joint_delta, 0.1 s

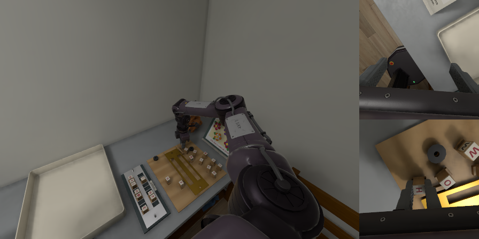R joints 89 60 -116 58 -67 13 31, 502 -537 35, 0 0 -100, -86 51 0, 19. L joints 154 42 -146 113 -68 37 -172, 444 266 292, 0 0 -100, 67 -75 0, 110. Torso joints 734. Base. Camera 114 -68 662, 54 -61 -58, -75 -66 0

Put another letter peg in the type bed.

R523512505516476492497481 L501501500501500500500500 B500500500
